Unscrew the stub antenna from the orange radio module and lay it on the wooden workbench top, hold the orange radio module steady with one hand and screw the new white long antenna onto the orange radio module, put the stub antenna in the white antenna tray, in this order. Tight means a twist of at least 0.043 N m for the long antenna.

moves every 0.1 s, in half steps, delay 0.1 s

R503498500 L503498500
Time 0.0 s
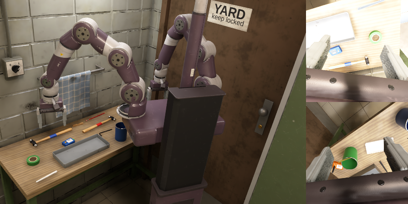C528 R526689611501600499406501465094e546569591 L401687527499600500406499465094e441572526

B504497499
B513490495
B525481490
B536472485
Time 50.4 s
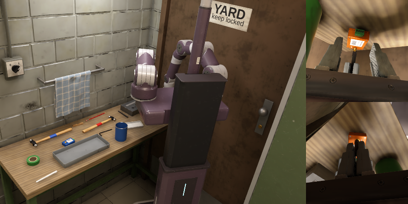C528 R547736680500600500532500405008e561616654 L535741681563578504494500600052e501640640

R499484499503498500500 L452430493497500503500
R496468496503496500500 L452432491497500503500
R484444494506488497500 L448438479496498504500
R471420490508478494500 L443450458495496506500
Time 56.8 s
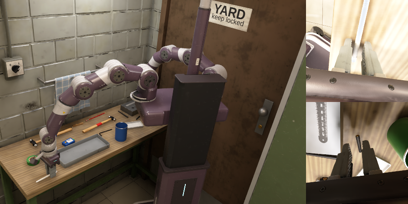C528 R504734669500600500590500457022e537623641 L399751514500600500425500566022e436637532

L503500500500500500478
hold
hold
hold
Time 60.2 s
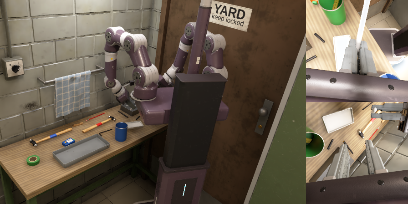C528 R517693644435574482433433469032e567586635 L495710630566574515515507401008e461598613

R509492487486514503500 L533504538491480489500
hold
hold
hold
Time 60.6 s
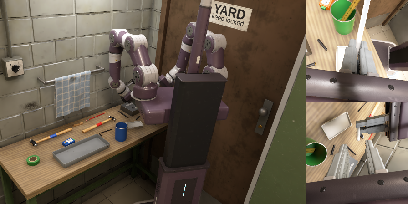C528 R518692642432571481432430481032e568585636 L501711637568571519527500404008e466601619

hold
hold
hold
L503500500
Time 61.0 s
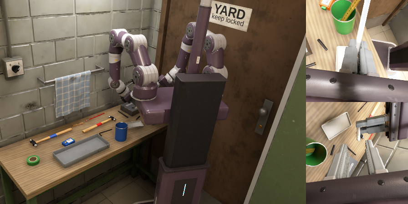C528 R518692642432571481432430481032e568585636 L501711637568571519527500404008e466602619

hold
hold
hold
R491510492499500501490
R481520485
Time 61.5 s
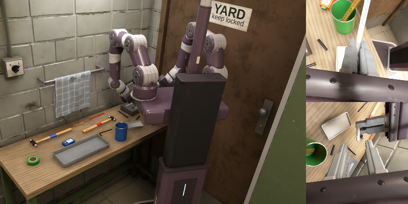C528 R518692642432571481432430481032e568585636 L501711637568571519527500404008e466602619

R474528481
R471528484500500503500
R470530486
R471528490
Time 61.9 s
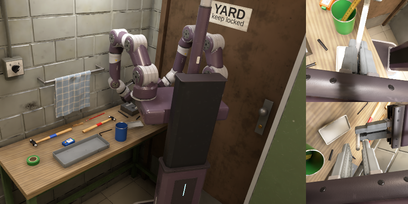C528 R512697639431570480432429481022e563591636 L501711637568571519527500404008e466602619

R476526491
R483520492
R491510495
hold
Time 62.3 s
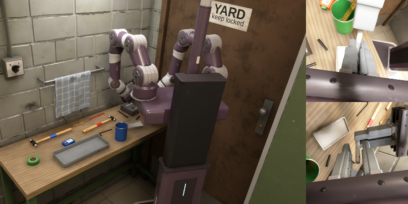C528 R507703637431570480433428481022e558596636 L501711637568571519527500404008e466602619

R501498499
hold
R501498499500500500478
hold
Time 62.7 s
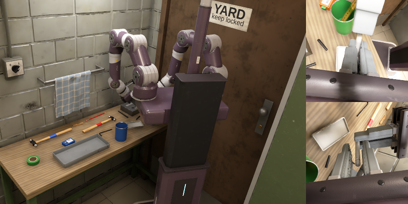C528 R506704637431570481433428481022e558597636 L501711637568571519527500404008e466602619

hold
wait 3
L501498499500500500540
R504498501503498500500 L501496499500502500540
R513490509510492495500 L494488497504506501540
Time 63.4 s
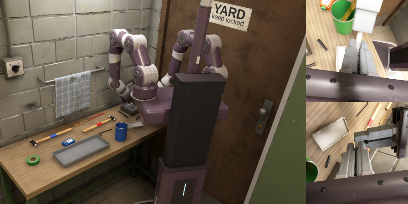C528 R506704637431570481433428481007e558597636 L501711637568570519527500404016e466602619

R525480523518482492500 L487482496512512505515
R543470539532466486500 L486480501524526509500
R556464554545452481500 L490484510537542510500
R566472567549444477500 L505496527550556514500
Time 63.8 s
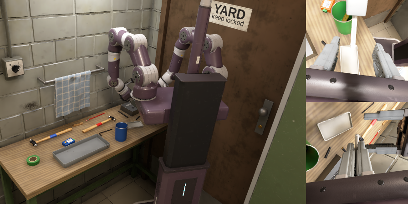C528 R511700642437576481433435463007e561591636 L498708637568571518517510402062e465599618

R572490575547440476500 L518508539557566518500
R577508579544436473500 L527514544562572519500
R577524579540434472500 L530518547563574517500
R572538575536432470500 L530518547563572515500
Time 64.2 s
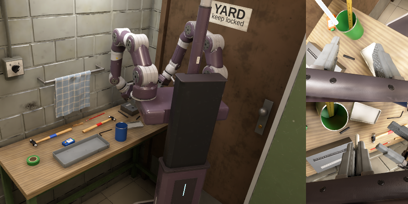C528 R525698657458590487452465420007e567584638 L501709645568572515469546417062e470601621

R568552568533430470500 L530518544563572515500
R563564561529428469500 L529518543566574514500
R557570553524430468500 L527518544564574513500
R548566545520438472500 L529518546564574513500
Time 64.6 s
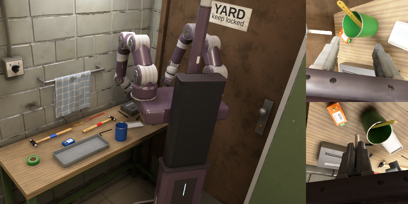C528 R540708672482598492495491401007e566591647 L507714655567573512431567473062e478606626

R537552537516452477500 L529516546563574512500
R522530520511472485500 L527516544563574512500
L527518544563574512500
L529518546563576509500
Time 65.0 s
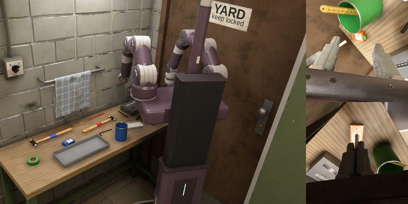C528 R547719680500600500529500404007e563600652 L513718665566574508430557543062e484613629

L529518546563576509500
L530520544560572509500
L533524541554566506500
L541534532541550506500
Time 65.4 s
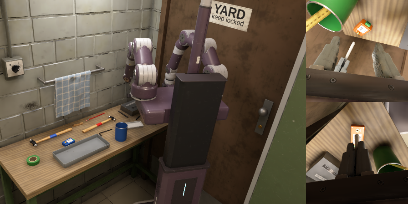C528 R547719680500600500529500404007e563600652 L519722675565576505467522592062e490621633

L547544519527532503500e529546519
Re500504500 L556552511516516501500e533550514
L558558505
L552552502501498501500
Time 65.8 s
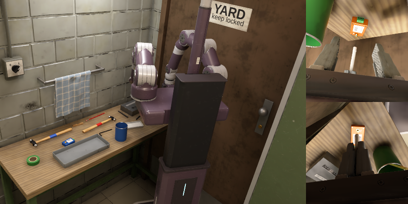C528 R548719680500600501529500404007e563600651 L529731680564577503495501600062e496632636

L542542498
L525524499
hold
hold
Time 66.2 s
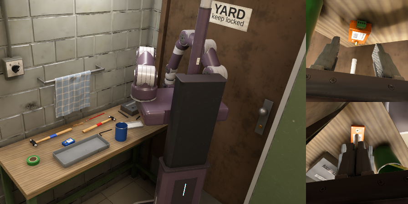C528 R548719680500600500529500404007e563600652 L538740681564577503495500600062e502640637

hold
hold
hold
L500498497
R500498497 L498498496
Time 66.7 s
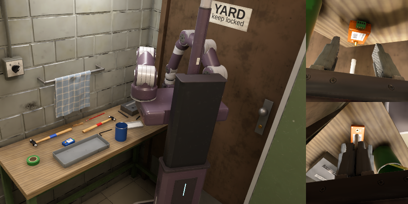C528 R548719680500600500529500404007e563600652 L538740681564577504494500600062e502640636

hold
hold
hold
R500504497500498500500 L504508498500500500491
R500510497 L508520500
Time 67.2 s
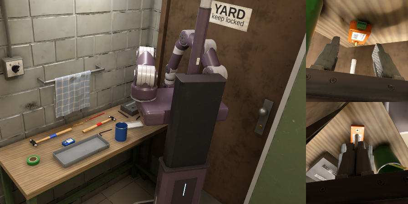C528 R547719680500600500529500404007e563600652 L538740680564577504494500600062e502640636

R501516499 L511528500
R500518500 L511528500
R500516497500498500500 L510526498
R500512497 L507520498
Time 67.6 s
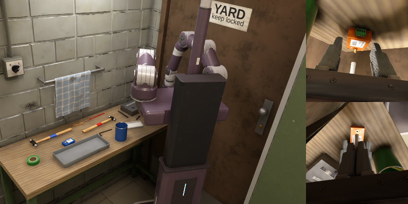C528 R548723680500600500530500405007e562603653 L540745681564577503494501600053e503646636

hold
L501502499
hold
hold
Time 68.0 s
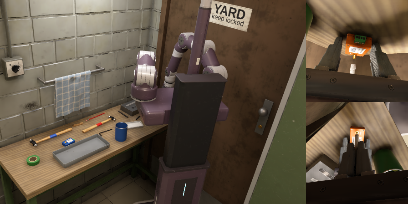C528 R547724680500600500531500405007e562605653 L541748681564577504494500600053e504649636

R501502499501500499500 L500498497501500499460
R501504499501500496500 L500498497500500500460
R501506499500500494500 L500498497500500500460
R501504499500500494500 L500498497500500500490
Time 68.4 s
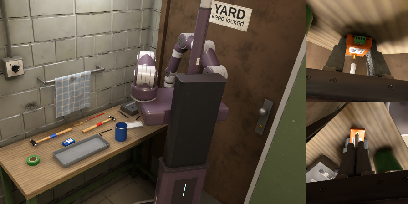C528 R548725680502600500531500405007e561605653 L541748681564577504494500600039e504649636

R501502499501500496500 L500498497500500500490
L500498497500500500490
hold
hold
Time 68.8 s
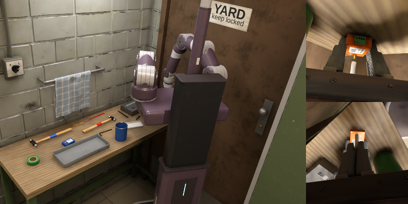C528 R548726680505600501531499405007e560606653 L541748681564577504494500600039e504649636

hold
hold
R497500497500500506500
R496500496499500510500
R498500496
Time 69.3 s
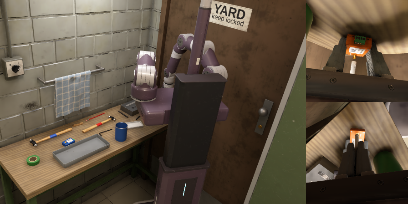C528 R547726679502600500531500405007e561606653 L541748681564576504494500600039e504649636

hold
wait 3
R500500500
R500504500
R500504497
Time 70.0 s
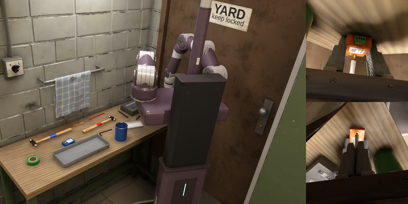C528 R547727679500600500531500405007e561606653 L541748681564577504494500600039e504649636

R500504497
R500504497
hold
hold
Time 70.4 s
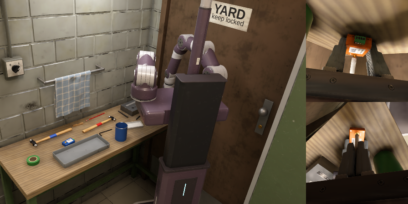C528 R547728679500600500531500405007e561607654 L541748681564576504494500600039e503649636

R501500499501510501500
R501500499501528501500
R500500497500562500500
R499500499500592500500
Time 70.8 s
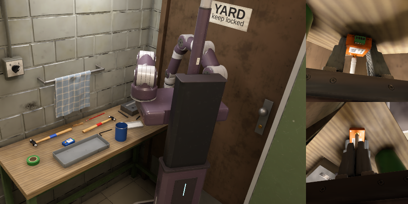C528 R547728679499600500522500402007e562607654 L541748681564577504494500600039e504649636

R500500497500606500500
R500498497501612501500
R500498497501612501500
R499498499499612501500
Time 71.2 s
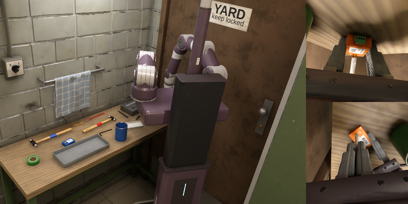C528 R547728679500600500451500413007e561607654 L541748681564576504494500600039e504649636

R500500500499612501500
R500498500500610503500
R500498497501612501500
R500498497501610501500
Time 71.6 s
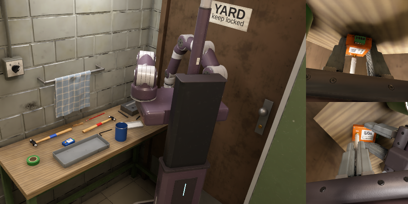C528 R547728679500600500403500476007e561607654 L541748681564577504494500600039e504649636

R499498499500610503500
R500498500500610503500
R500498500500612503500
R501498499500612503500
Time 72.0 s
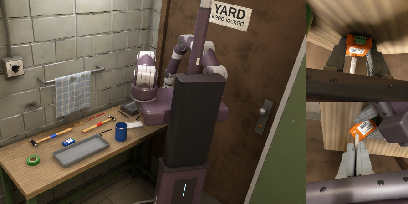C528 R547728679500600500416500554007e561608654 L541748681564577504494500600039e504649636

R501498499501612501500
R500498497501610501500
R499498499501610501500 L500498497
R500498500500612503500
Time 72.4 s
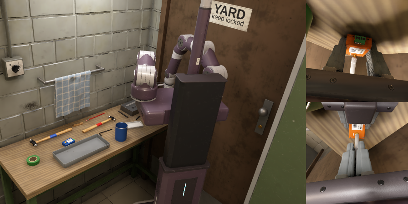C528 R547728679500600500482500598007e561608654 L541748681564577504494500600039e504649636

R501498499500612503500
R501498499501604501500
R500498497501566501500
R500498497501524501500
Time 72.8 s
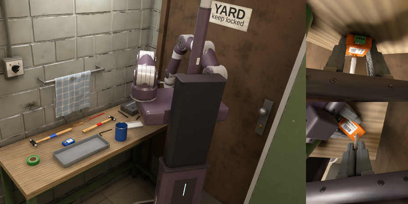C528 R547728680500600500558500581007e561608654 L541748681564577504494500600039e504649636

R500498497501504501500
hold
hold
R501498499500490500514
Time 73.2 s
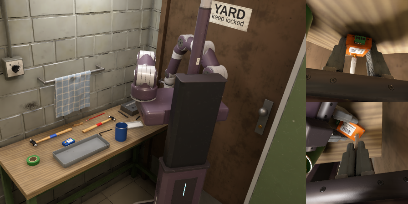C528 R547728679500600500567500574007e561608654 L541748681564577504494499600039e504649636

R501498499500472500509
R500498500503438500500
R499498499503408500500
R500498497500392500500
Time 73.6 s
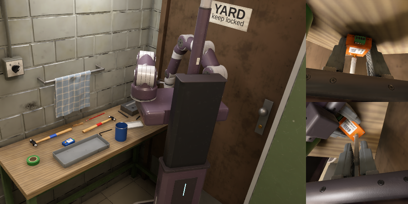C528 R547728680500600500540500592016e561608654 L541748681564576504494500600039e504649636

R500498497500390500500
R501498499500390500500
R500498497501388499500
R500498497501390499500
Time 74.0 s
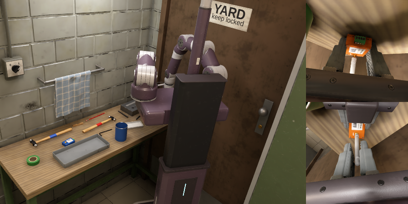C528 R547728680500600500461500592016e562608654 L541748681564577504494500600039e504649636

R500498497501390499500
R500498500500390500500
R500498500500390500500e499502507
R501498499501390499500
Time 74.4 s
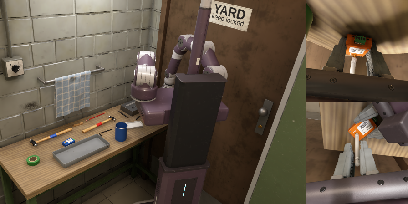C528 R547728680500600500407500536016e561608653 L541748681564577504494500600039e504649636

R500498497501388499500
R500498497501388499500
R500496500501388499500
R501498499501390499500
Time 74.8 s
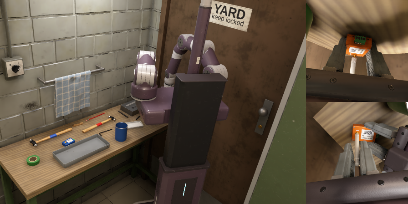C528 R547728679500600500410500456016e561607654 L541748681564576504494500600039e504650636

R500498497501390499500
R500498497500388497500
R499498499500390497500
R500498500500388500500
